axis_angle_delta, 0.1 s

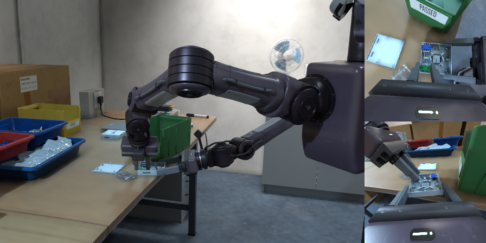R 478 387 14, 50 84 -22, 86 -51 0, 85. L 483 455 27, 46 -26 -85, -51 -86 -1, 27. Camera -578 909 428, 85 -48 -21, -49 -87 1

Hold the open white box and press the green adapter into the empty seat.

right position: 0.0 0.0 0.0; rotation: -0.35 0.39 0.85 0.2; gripper: 7.9
left position: 0.0 0.0 -0.4; rotation: -0.04 0.99 -0.10 0.3; gripper: 1.9
